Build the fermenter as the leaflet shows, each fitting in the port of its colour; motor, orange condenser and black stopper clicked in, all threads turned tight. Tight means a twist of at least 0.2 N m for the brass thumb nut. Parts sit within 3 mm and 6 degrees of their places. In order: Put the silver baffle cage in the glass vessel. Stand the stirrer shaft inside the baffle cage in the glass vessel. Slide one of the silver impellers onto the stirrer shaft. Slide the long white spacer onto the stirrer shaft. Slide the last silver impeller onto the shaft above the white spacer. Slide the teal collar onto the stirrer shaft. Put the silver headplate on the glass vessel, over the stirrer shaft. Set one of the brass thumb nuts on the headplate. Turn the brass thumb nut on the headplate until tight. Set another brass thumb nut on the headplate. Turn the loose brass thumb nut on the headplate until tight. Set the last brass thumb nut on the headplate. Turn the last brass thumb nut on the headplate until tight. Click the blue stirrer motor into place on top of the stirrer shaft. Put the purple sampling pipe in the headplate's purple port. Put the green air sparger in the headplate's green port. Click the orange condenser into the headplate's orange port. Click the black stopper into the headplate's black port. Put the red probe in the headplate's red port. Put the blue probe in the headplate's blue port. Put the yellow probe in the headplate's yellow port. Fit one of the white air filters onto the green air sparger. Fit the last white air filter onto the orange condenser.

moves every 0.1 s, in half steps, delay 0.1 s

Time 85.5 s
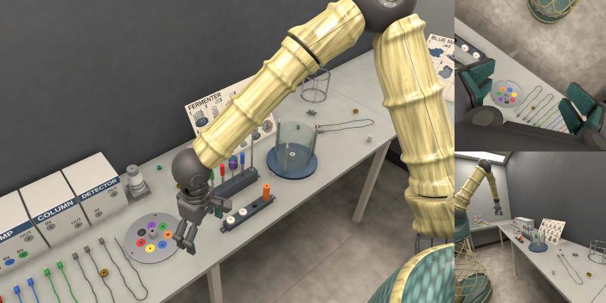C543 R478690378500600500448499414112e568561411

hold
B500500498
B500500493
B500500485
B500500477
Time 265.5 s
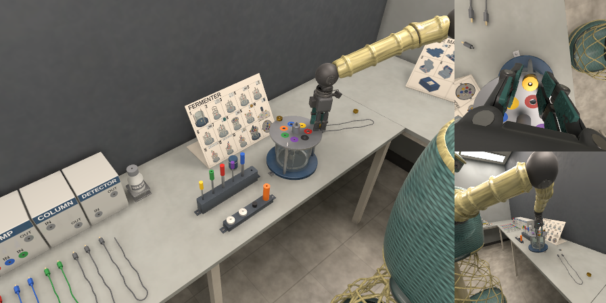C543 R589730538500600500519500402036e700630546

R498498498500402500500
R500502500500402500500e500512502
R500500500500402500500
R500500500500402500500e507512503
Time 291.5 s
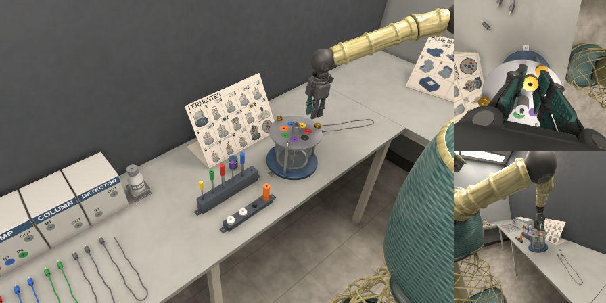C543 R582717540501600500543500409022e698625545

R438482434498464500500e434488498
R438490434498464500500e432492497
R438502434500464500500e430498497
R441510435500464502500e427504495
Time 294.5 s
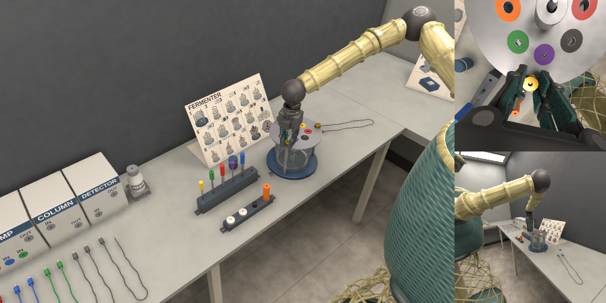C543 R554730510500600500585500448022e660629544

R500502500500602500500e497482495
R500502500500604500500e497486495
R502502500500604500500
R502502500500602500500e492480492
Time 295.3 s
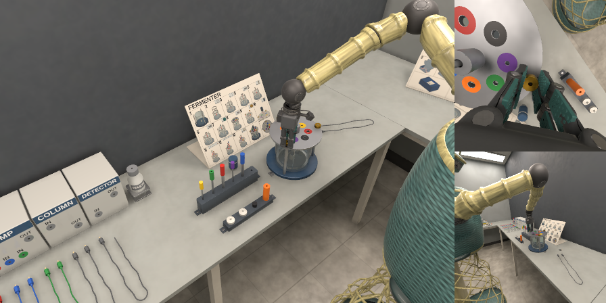C543 R553730511500600500454500411022e657621541

R502502500500602500500e494478489
R502502500500602498500e489474486
R502502500500602498500e486472485
R500502500500602500500e488470484
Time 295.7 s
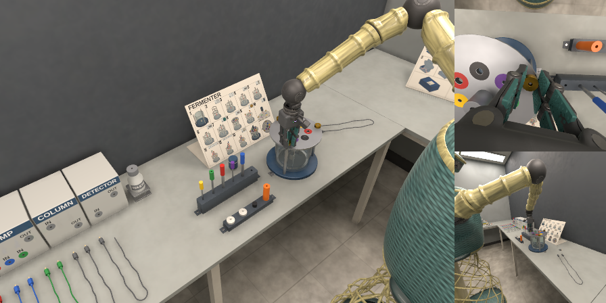C543 R553730511499600500405499469022e655615538

R500502500502586500500e486474485
R500502500500548498500
hold
hold
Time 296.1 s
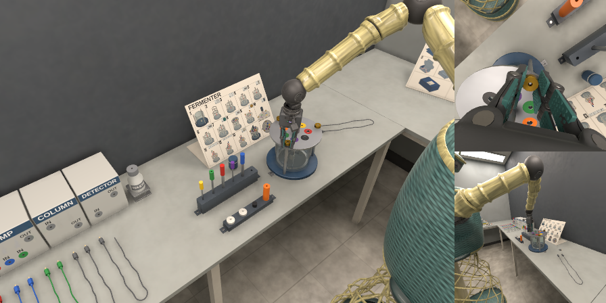C543 R554730510499600500404500528022e653610535

R500502500500498500514
hold
hold
R500498500
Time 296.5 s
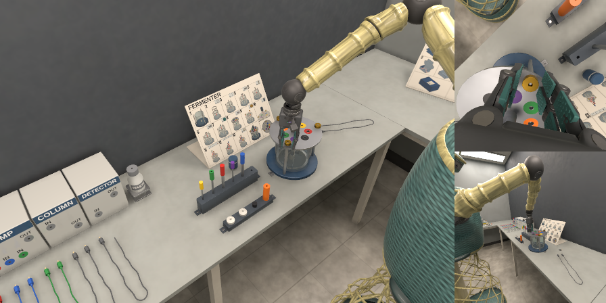C543 R554730511499600500404500528036e653610535

R500498500500498500500
R500498500500464500500
R500500498500422500500e509522512
R500500498500402500500e512532518
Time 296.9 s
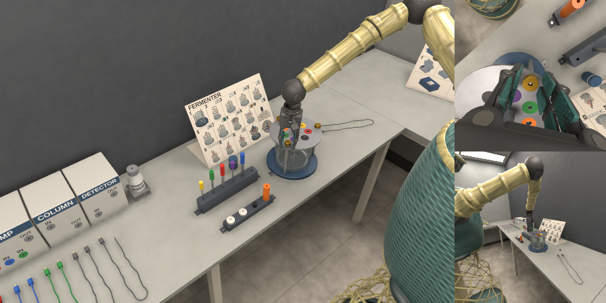C543 R554730511500600500401500517036e653611536

R500500500500398500500e512534518
R500500500500396500500
R500500498500396500500e509528512
R498498498500396500500e511530514
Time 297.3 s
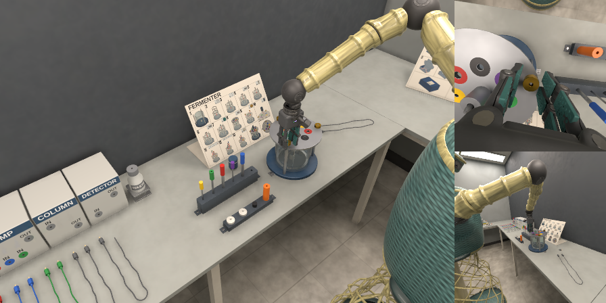C543 R554730511500600500417500444036e656617539

R500500500500396500500
R500502500500396500500e508524510
R500500498500396500500
R500500498500396500500e508524510
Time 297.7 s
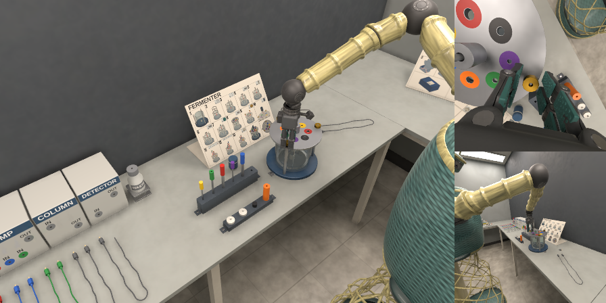C543 R554730511500600500482500402036e658623542

R500500498500396500500
R500500500500396500500e506520507
R500500498500398500500e508524508
R500500498498398500500
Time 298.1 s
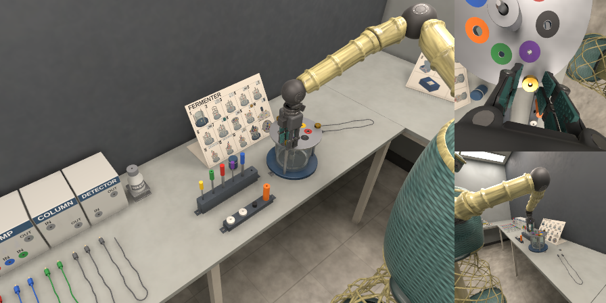C543 R554730511500600500558500419036e659628544

R500500500500396500500e503520505
R500500500500396500500
R500500500500398500500e505516505
R500498500500400500500e505516505
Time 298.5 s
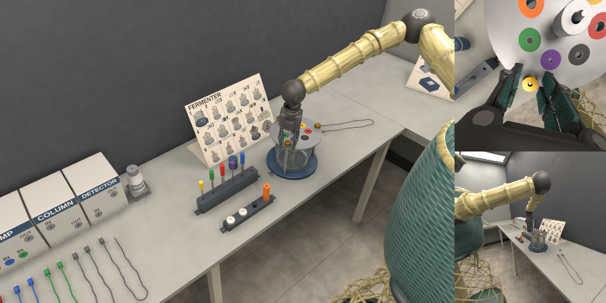C543 R554730511500600500599500484036e661632545

R500500498500402500500e503520505
R500500498500402500500
R500502500500400500500e503512503
R500500500500400500500e503516503
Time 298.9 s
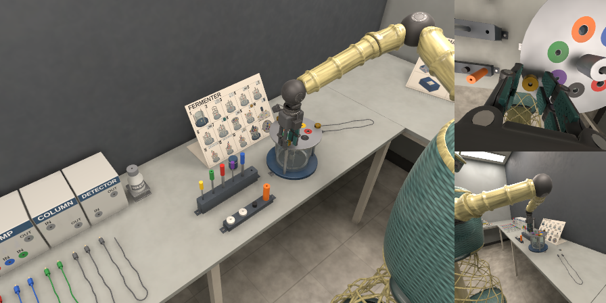C543 R554730511500600500583500556036e662635546

R500500500500420500500
R500500498498460500500
hold
hold
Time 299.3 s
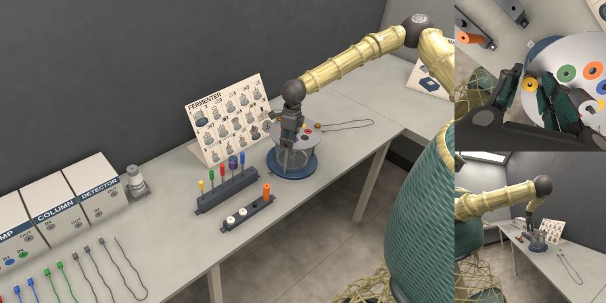C543 R554730511500600500540500591036e662637546

R500500500500500500464
hold
hold
hold
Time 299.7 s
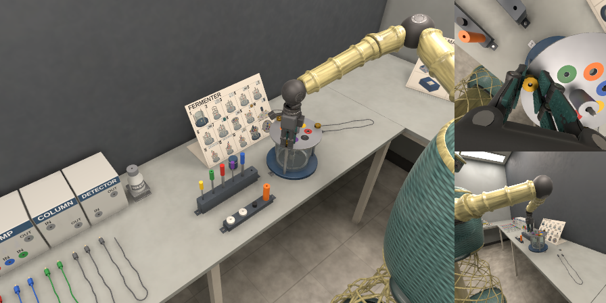C543 R554730511500600500540500592023e662637546

R500498500502520500500e500500500
R500498500502560500500
R500498500500588500500e500490498
R500498500500598500500
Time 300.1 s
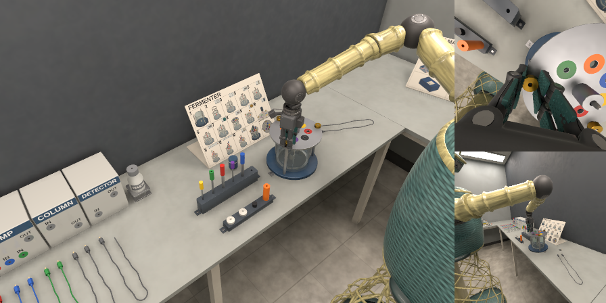C543 R554730511500600500558500581022e662636546

R500498500500598500500e495484495
R500498500502598500500e497486497
R500498500502600500500e497486497
R500498500500600500500
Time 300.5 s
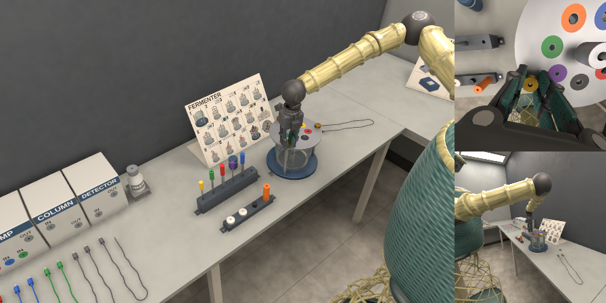C543 R554730511500600500598500520022e661634545

R500498500500600498500e495484495
R500498500500600498500e495486495
R500498500502602500500e492482493
R500498500502604498500
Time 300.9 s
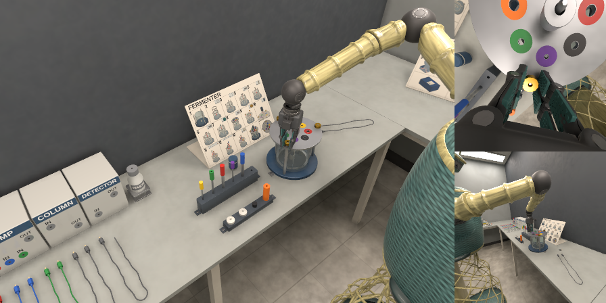C543 R554730511500600500585500447022e661630544

R500498500500604498500e494480493
R500498500500604500500e497484495
R500498500500604500500e492480492
R500498500500604498500e490478490
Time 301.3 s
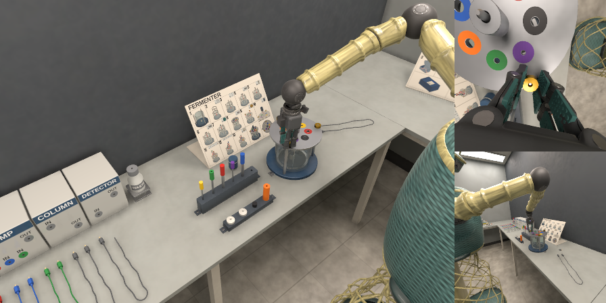C543 R554730511500600500521500402022e659626543

R500498500502604498500e490478490
R500498500502604500500
R500498500500604500500e494474489
R500498500500604500500e494476489
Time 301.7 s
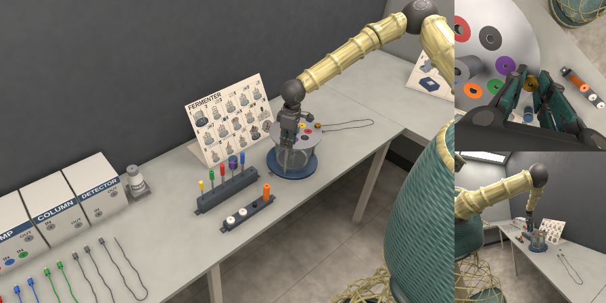C543 R554730510500600500445500416022e657621541

R500498500502604500500e491472488
R500498500502604500500
R500498500500602500500e488468484
R500498500500598500500e488472484
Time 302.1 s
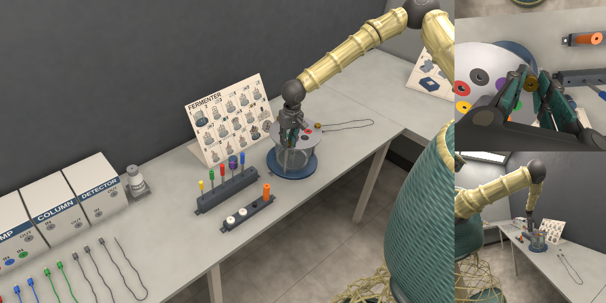C543 R554730510499600500402499480022e655615538

R500498500502564498500
R500498500500524498500
R500498500500504500500
hold
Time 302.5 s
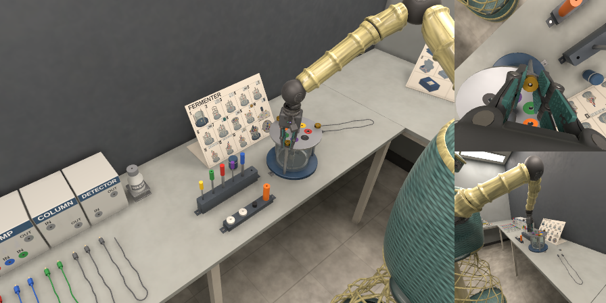C543 R553730510500600500404500528022e653611536

R500498500500500500513
hold
hold
hold
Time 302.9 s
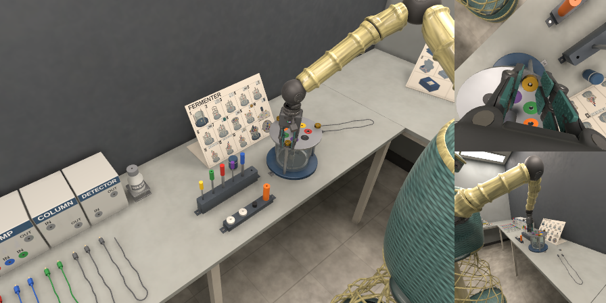C543 R553730510499600500404500528036e653611536

R500500500500494500500
R500500500500460500500e506516509
R500498500500420500500e512528516
R500500500500400500500e514532517
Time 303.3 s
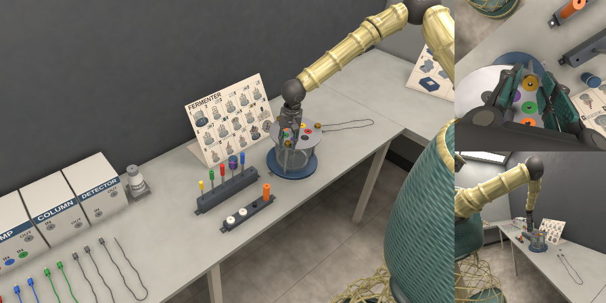C543 R554730511500600500401500516035e654612536

R502502498500396500500e512532516
R500500498500396500500e511528514
R500498498500396500500e509526512
R500500500500398500500e506526511
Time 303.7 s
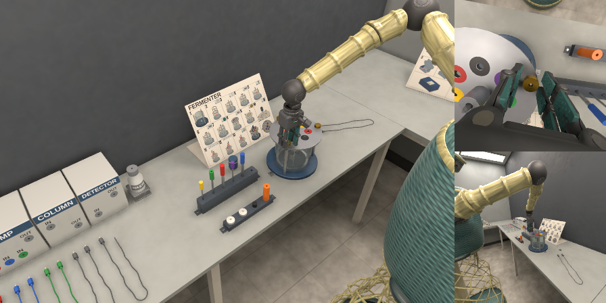C543 R554730511500600500419500442035e657619540

R500502498500398500500e506526511
R500500500500396500500
R500498500500396500500e508522508
R500500498500396500500
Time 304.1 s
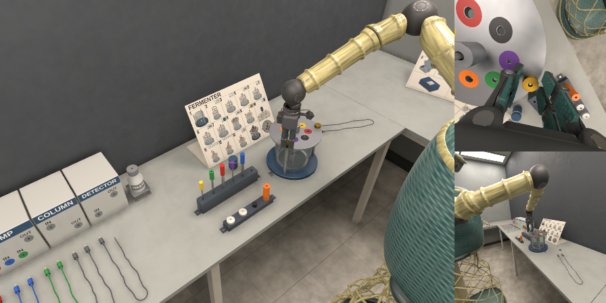C543 R554730511500600500484500401035e658623542

R500500498500396500500e504524507
R498500498500396500500
R500502500498396500500e506522507
R500498500500398500500e506522507
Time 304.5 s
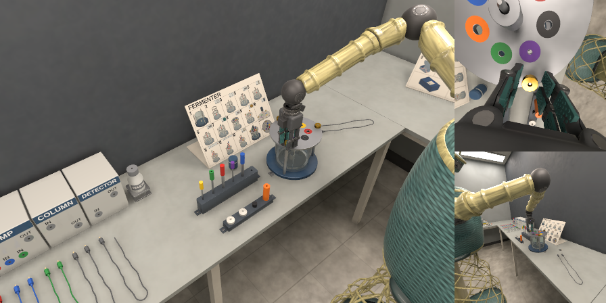C543 R554730510500600500559500420035e659628544

R500500500500400500500
R500500498500400500500e501516504
R500500498500400500500e508518507
R500500500500402500500e505518505
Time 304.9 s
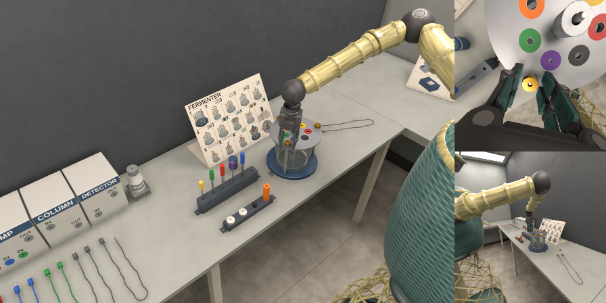C543 R554730511500600500599500484035e661632545

R500500500498402500500
R500500498498400500500e503514503
R500500498500400500500e505514505
R500500500500402500500e505516505
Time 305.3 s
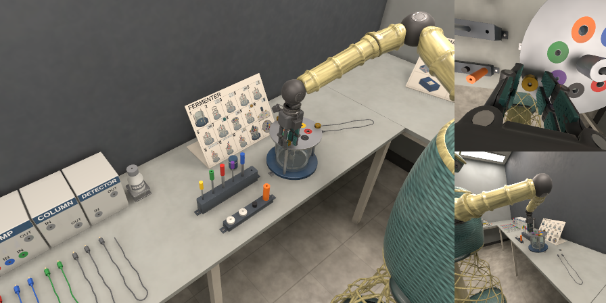C543 R554730511500600500583500556035e662635546

R500498500500420500500
R500500500500460500500
hold
hold
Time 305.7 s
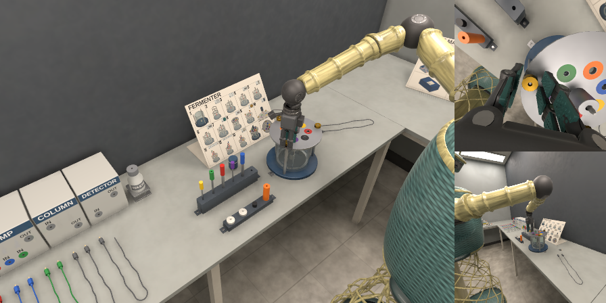C543 R554730511500600500541500591035e662637546

R500500498500500500464
hold
hold
hold
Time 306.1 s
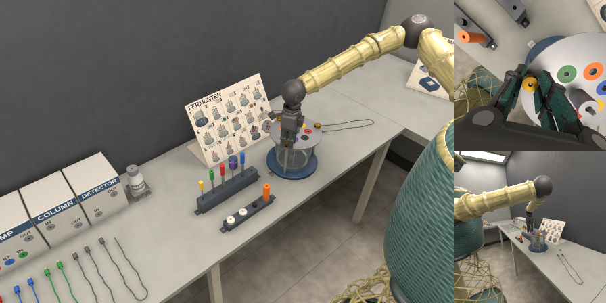C543 R554730511500600500540500592024e662637546

R500500500500520500500e500502500
R500500500500558500500
R500498500500588500500e500490498
R500498500500598500500e500490498
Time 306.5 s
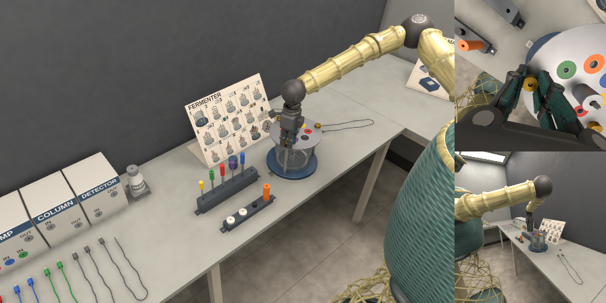C543 R554730511500600500558500582023e662636546

R500498500500600500500e497488497
R500498500502600500500e497486497
R500498500502598500500
R500498500500598500500e495484495
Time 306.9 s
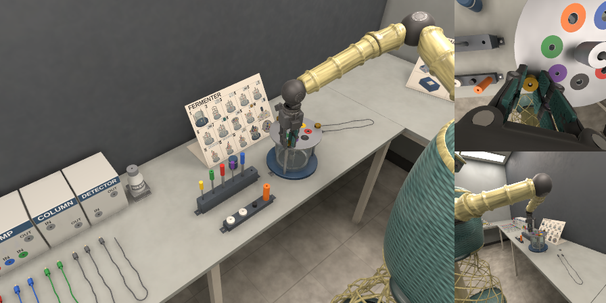C543 R554730511500600500598500519022e661634546

R500498500500600498500e495486495
R500498500502600498500e490486494
R500498500502602498500
R500498500500604500500e494480493
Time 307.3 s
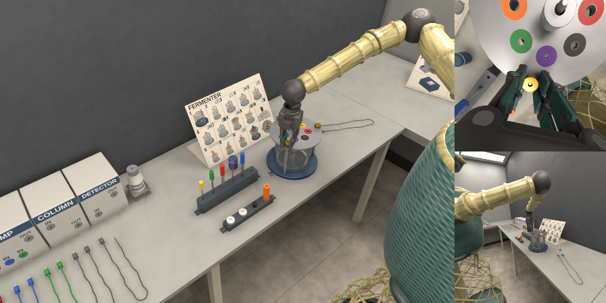C543 R554730511500600500585500447022e660631545

R500498500502604500500e492484493
R500498500500604498500
R500498500500604500500e494474491
R500498500502604498500e492480492
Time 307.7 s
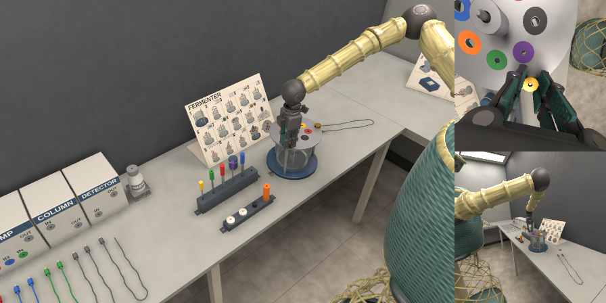C543 R554730511500600500521500402022e659626543

R500498500500604498500
R500498500500604500500e492474490
R500498500502602500500e492476490
R500498500502604500500e492476490
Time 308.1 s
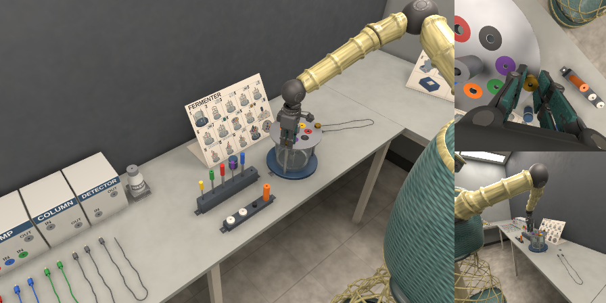C543 R554730511500600499445499416022e657621541

R500498500500604500500
R500498500500604498500e488466484
R500498500502604498500e486470485
R500498500502598500500
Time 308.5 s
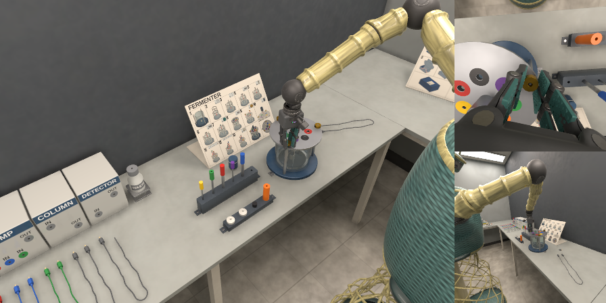C543 R554730510499600499402499480022e655616538

R500498500502564498500e492480490
R500498500502524498500
hold
hold
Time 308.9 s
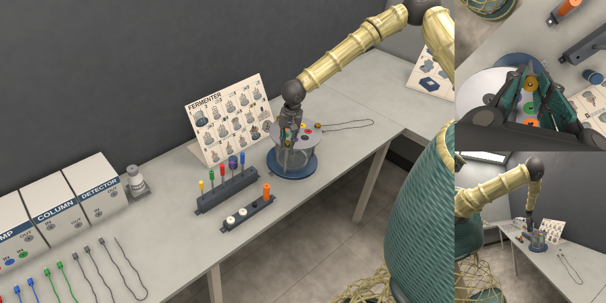C543 R554730510499600500404499528022e654612536

R500498500500500500513
hold
hold
hold
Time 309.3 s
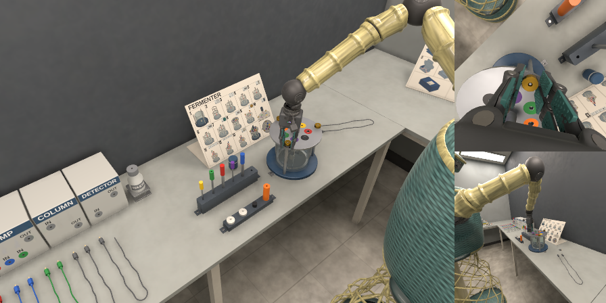C543 R554730511499600500404499529036e654612536

R500500498500478498500
R500500500500438498500e506516509
R500500500500408500500e512530516
R500500500500398500500
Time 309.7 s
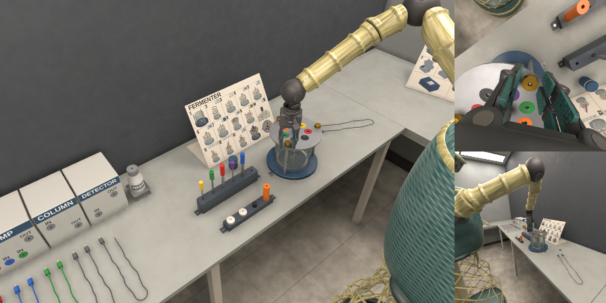C543 R553730510500600500400500507036e654613537

R500500500500396500500e511526514
R500500498500396500500e514530515
R500500500500396500500
R500500500498396500500e508524510
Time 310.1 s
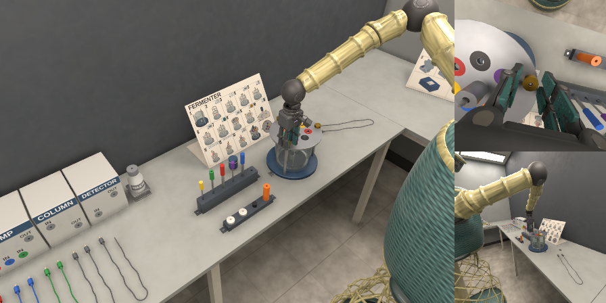C543 R554730511500600500425500434036e657620540

R500498498498396500500e511528512
R500500498500396500500e508526510
R500500500500396500500
R500500498500398500500e506520507
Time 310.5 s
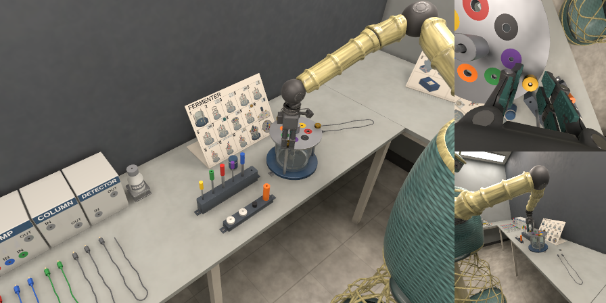C543 R554730511500600500494500400036e659625543

R500500498500398500500
R500502500500396500500e508522508
R498498500500396500500
R500500500498398500500e506522507
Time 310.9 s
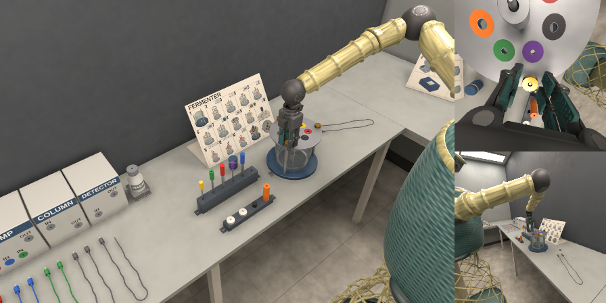C543 R554730511500600500567500426036e660629544

R500500498498400500500
R500500500500400500500e505516505
R500498500500400500500
R500500498500402500500e505516505
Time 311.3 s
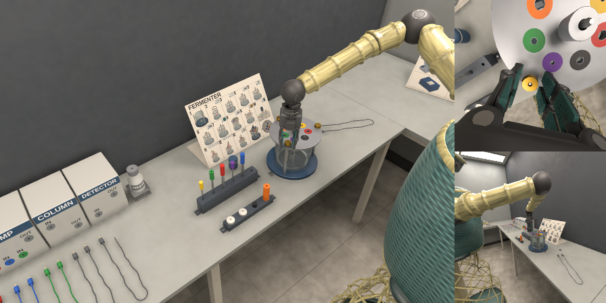C543 R554730511500600500600500494036e661633545

R500500498500402502500
R500502498498402500500e505516505
R500498500500400500500e505516505
R500500500500406500500
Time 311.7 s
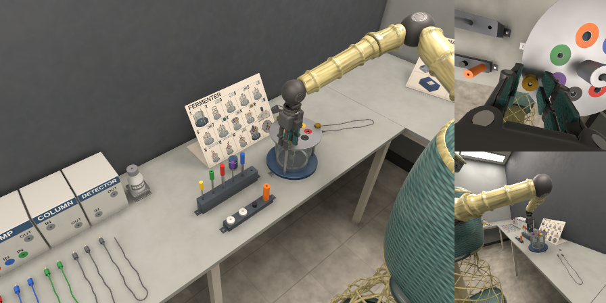C543 R554730510500600500577500564036e662636546

R500500498500440500500e502506502
R500500498500478500500
hold
R500500500500500500464
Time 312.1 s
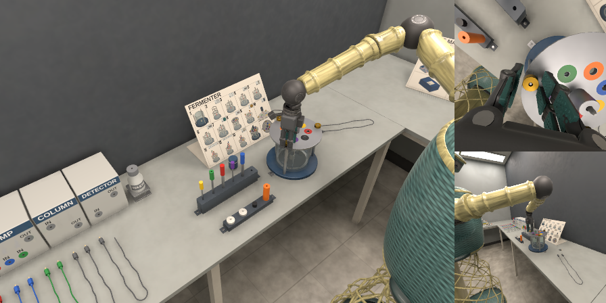C543 R554730510500600500540500592036e662638546

hold
hold
hold
R500498500500506500500
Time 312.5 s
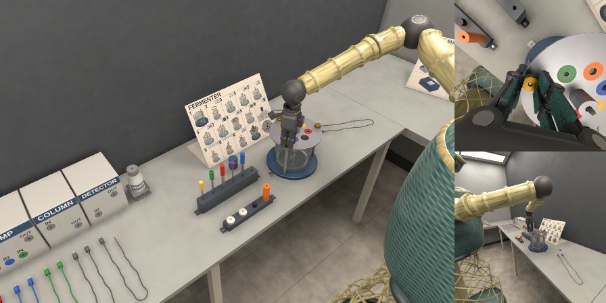C543 R554730511500600500540500592023e662638547

R500498500500538500500e500498500
R500498500500576500500
R500498500500596500500e497488497
R500498500500600500500
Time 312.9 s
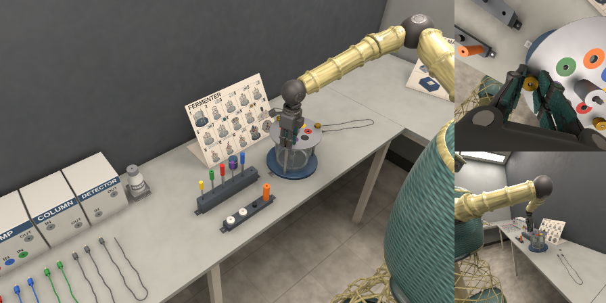C543 R554730511500600500565500576022e662637546

R500498500500598500500e497488497
R500498500500598500500e495492497
R500498500502600500500
R500498500502600498500e495482495
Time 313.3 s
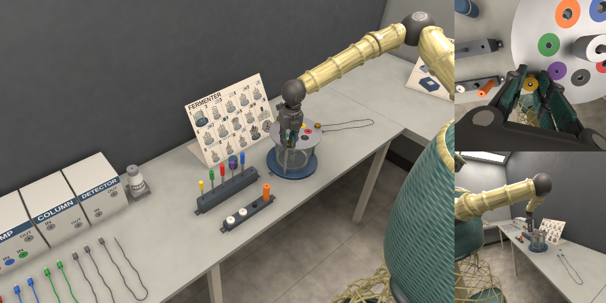C543 R554730511500600500599500510022e662634546

R500498500500600498500
R500498500500600500500e492484493
R500498500502602498500e495484495
R500498500502604498500
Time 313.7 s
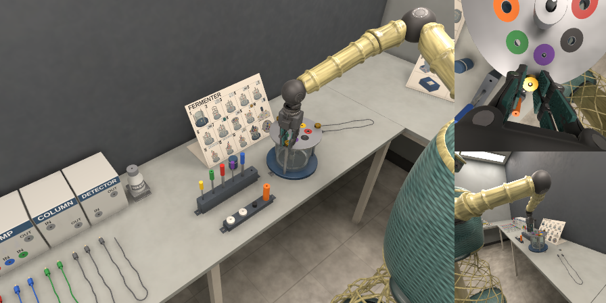C543 R554730511500600500579500439022e660630544

R500498500500604498500e494478493
R500498500500604500500e494482493
R500498500500604500500e494480493
R502498500500604498500e492478492
